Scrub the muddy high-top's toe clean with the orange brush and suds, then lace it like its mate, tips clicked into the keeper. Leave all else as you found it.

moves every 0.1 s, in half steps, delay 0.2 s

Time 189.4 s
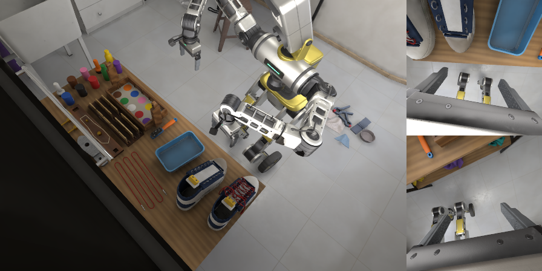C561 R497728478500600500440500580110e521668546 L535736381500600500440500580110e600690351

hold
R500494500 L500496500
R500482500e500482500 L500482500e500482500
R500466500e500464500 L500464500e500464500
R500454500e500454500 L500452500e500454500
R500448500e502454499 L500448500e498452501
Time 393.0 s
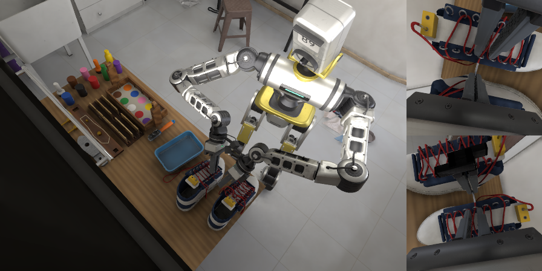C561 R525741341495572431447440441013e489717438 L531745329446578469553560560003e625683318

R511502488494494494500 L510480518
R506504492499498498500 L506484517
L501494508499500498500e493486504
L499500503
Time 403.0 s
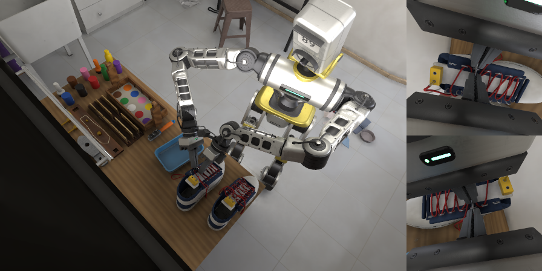C561 R506742347515563423447440440003e488707460 L512741342456579458553561559003e600681336

hold
R499500498500500500510
hold
hold
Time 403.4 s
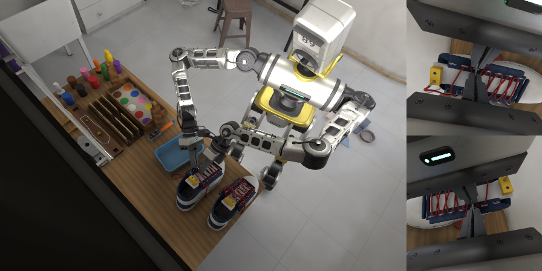C561 R506742347515563423447440440003e488707460 L512741342456579458553561559003e600681336

hold
R502494506 L506498492
R505484515 L517498482
R511478515 L524498477
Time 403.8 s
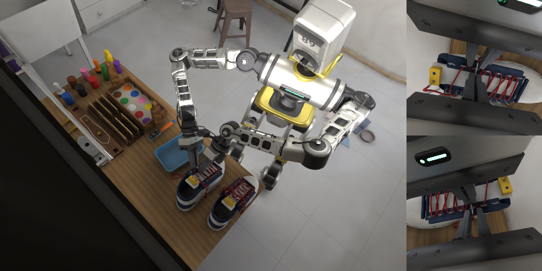C561 R506742346515563423447439440013e488707460 L512741342456580459553560559003e600681336

R521476508503502501500 L526498477
R526480496503504503500 L522498482
R525490487503504503500 L514498491
R520498485503502503500 L508494499
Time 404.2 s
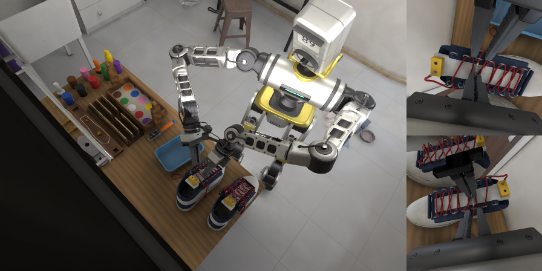C561 R508737349514563424447440440013e488704462 L516741338456579459553561559003e604680331

R516500484504502505500 L508486506501502502500
R515502487503502503500 L509482510503502503500
R509504489 L508480512503502503500
R504504492 L506484511503502503500
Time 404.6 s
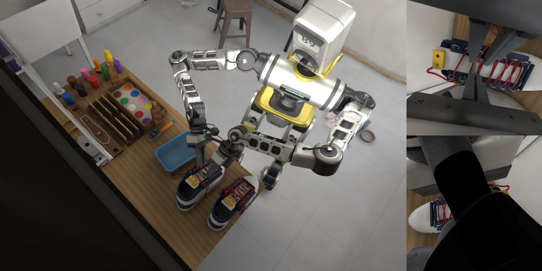C561 R513736346510565425447440440013e487709456 L519739337455579459553561559003e607679329

hold
hold
hold
hold
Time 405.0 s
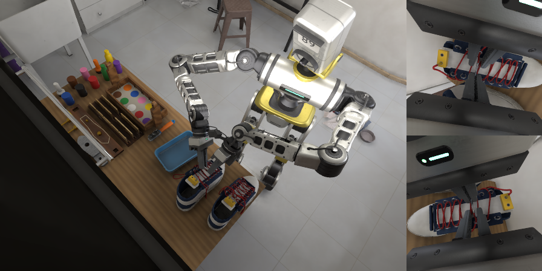C561 R514737344510566425447440440013e488711454 L520736339453579461553561560003e609677328

R500502500
R500502500500500500487
hold
hold
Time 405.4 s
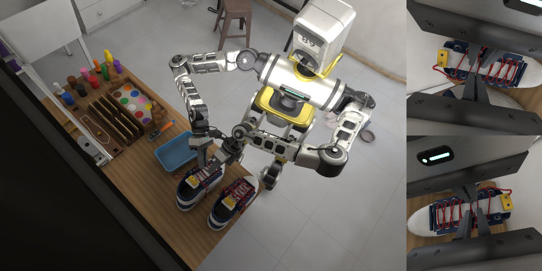C561 R514737344510566425447440440013e488711454 L520736339453579461553561560003e609677328

hold
L500500500500502500525
hold
L500500500500500500500
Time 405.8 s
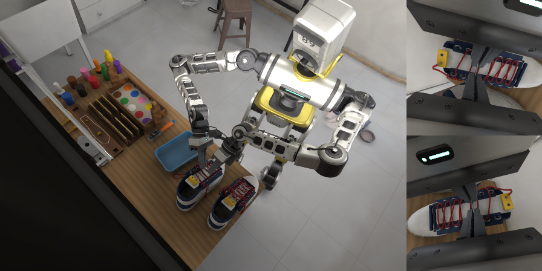C561 R514737344510566425447440440003e488711454 L520736339453579461553560560003e609677328

hold
L508496493503502501500
L523490480506506506500
R498498494504504505500 L525488468511512513500
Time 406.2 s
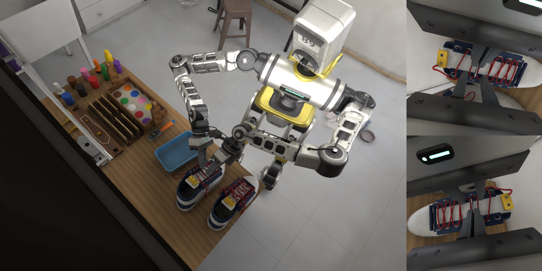C561 R514737344510566425447440440003e488711454 L520736339453579462553560559028e610677327

R494498487510512511500 L511494465516520518500e572514457
R490498482513518515500 L501500464520524521500e572524462
R489496480514520516500 L499500465520526523500e568526469
R490496482515520518500 L500500475516520518500
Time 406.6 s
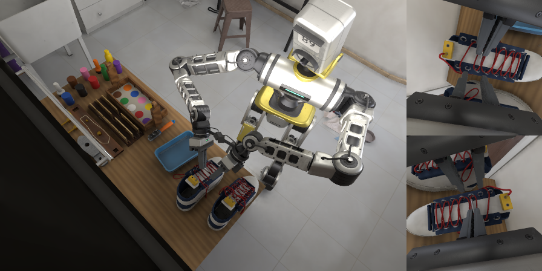C561 R513737343504569427447440440003e488712450 L524734333443577472553560560028e620679321

R488496483516518518500 L499500485
R491494486511514513500 L497498497501502504500
R496498495504508507500
hold
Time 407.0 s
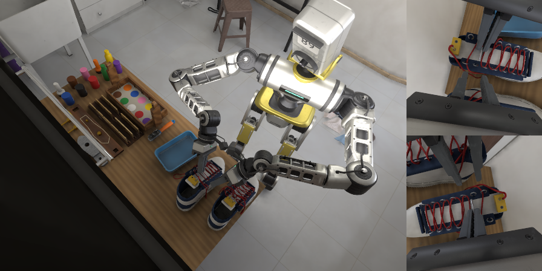C561 R511736339485575436447440441003e489716436 L524734328431572489554560559028e631683316

R500500500
hold
R502502499502498499500 L497504499500498500487
R503504497502496499500 L492512496
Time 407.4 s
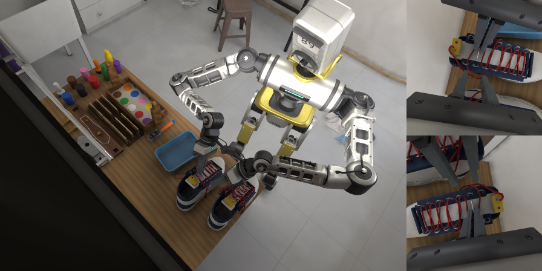C561 R510736338481576438446439442003e489717433 L524735328431571489553561559028e631683316

R507506489 L488516496499498498500
R513508483 L489514497
R516506480 L491512497
R516506480 L489512499
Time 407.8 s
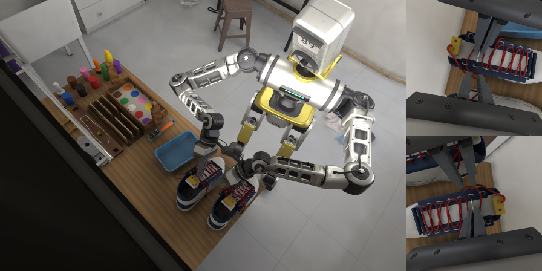C561 R511736337482577439447440440003e489717432 L522737327431572488553561559015e629684317

R512504485 L491508499
R506502494 L496504499
hold
hold
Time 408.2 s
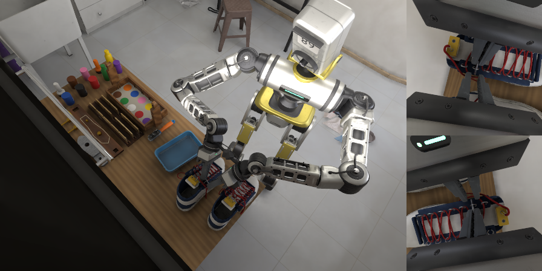C561 R514738333482577439447440440003e491719427 L520739327432572488553561559015e627686317

L498502501502500499485
hold
hold
L498502501500500500500
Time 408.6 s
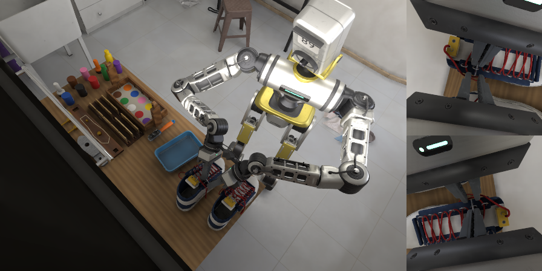C561 R515738333482577438447440440003e491719427 L520739327431572488553560560004e627686317

hold
R500502500
hold
hold
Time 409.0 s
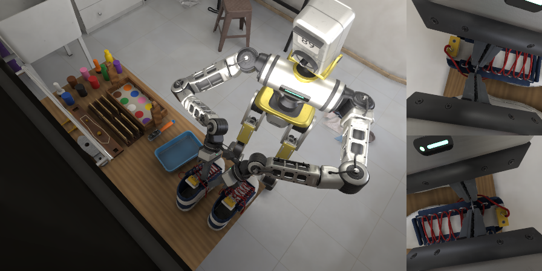C561 R515738333482577438447439440003e491719427 L520739327431572488553560560003e627686317

hold
hold
R500502500500500500510
hold
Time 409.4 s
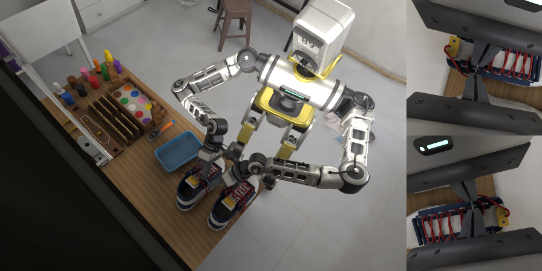C561 R515738333482577438447439440003e491719427 L520739327431572488553560560003e627686317

hold
R499498498500500500497
hold
hold
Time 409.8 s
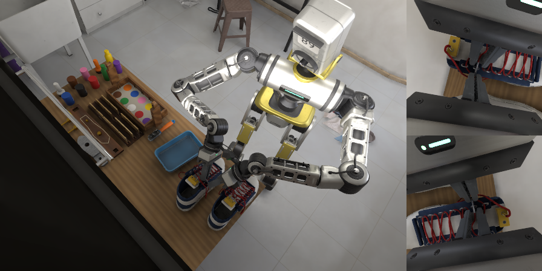C561 R515738333482577438447439440013e491719427 L520739327431572488553560560003e627686317

L500502500
R503490508 L508502491497496497500
R507480515499498498500 L516502480493492492500
R506482513496494495500 L518498479489486485500
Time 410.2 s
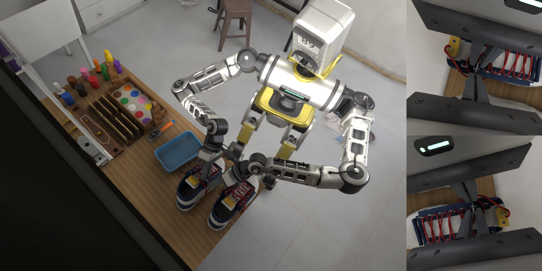C561 R515738333482577438447439440010e491719426 L520739327431572488553560560003e627686317

R501492504492490490503 L515492489483482480500
R500500500489488487500 L511488496480478479500
R502502499487486487500 L513488496480478479500
R509498495487486487500e497494535 L518488492480476477500
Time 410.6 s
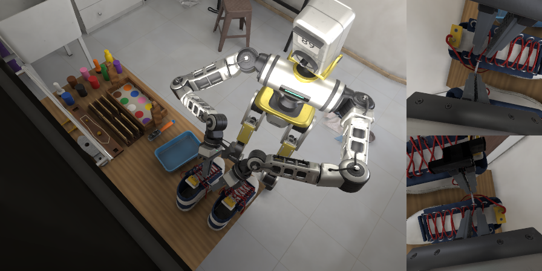C561 R516735335487575435447440440013e490718430 L524738323440577476553560560003e625682318

R512496492487486485500 L521486493477474476500
R514496491487486485500 L518486503484482482500
R516498491487486487500 L514486510
R515496489487486487500 L511482513
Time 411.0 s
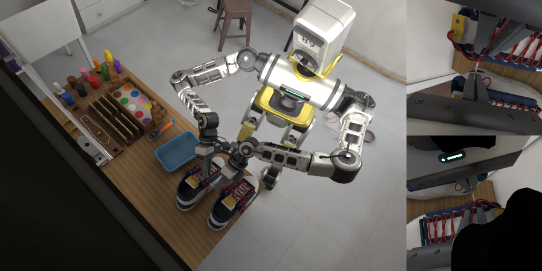C561 R518734334504569427447440440013e489717438 L528735322462580453553561560003e614674325

R513498489489486487500 L508484516
R511498490489486487500 L502490512
R511498490489488487500
R510500491493492492500 L501500502
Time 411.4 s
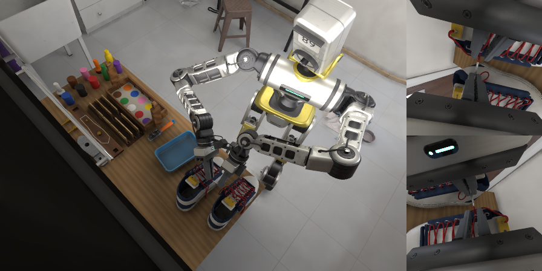C561 R521734332516562423448439440013e490718440 L530732325464580451553560560003e615672325

R506502492
R504504494
hold
hold
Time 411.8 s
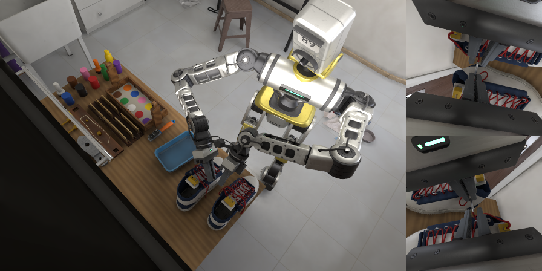C561 R522734330525557421448440440013e490719441 L530732326464580451553560560003e614672325

hold
R500500500500500500487
hold
hold
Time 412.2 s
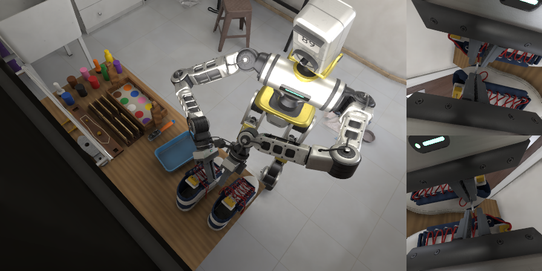C561 R523734330525557421448440440013e490719441 L530732326464580452553560560003e614672325

hold
L500500500500500500515
hold
R499496503
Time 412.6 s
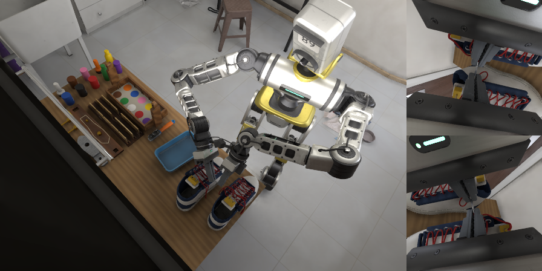C561 R523734330525557421448440440003e490719441 L530732326464580451553560560003e615672325

R494472519498502501500 L504490505
R483442537497504503500 L511478513
R456420544494508506500 L512470517
R428410538490512508500 L512474517
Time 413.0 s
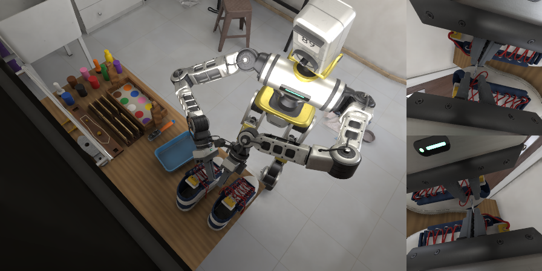C561 R522732331524556421447439441003e490718442 L530731326464580452553560560018e615671325

R415406535488514508500 L508484510
R415404535488512508500
R426398537483506506500
R440390541475500500500
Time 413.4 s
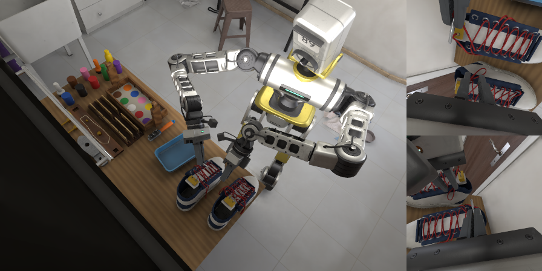C561 R509713340515552416446433449003e486706453 L532726329464580451553560560018e616668325

R447386543472496497500
R449382542472496497500
R451382542472494497500
R451384542474494498500
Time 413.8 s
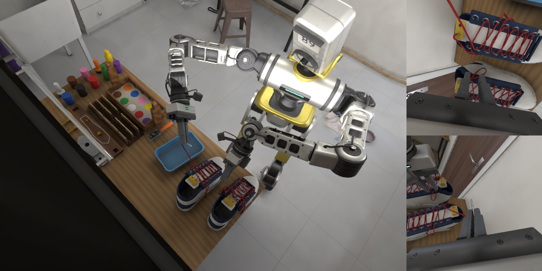C561 R493686350513535407446424464003e488689470 L532726329464580452553560560018e616668325

R454392538477494499500
R459402537478494499500
R466420530484496501500
R474438523489498506500
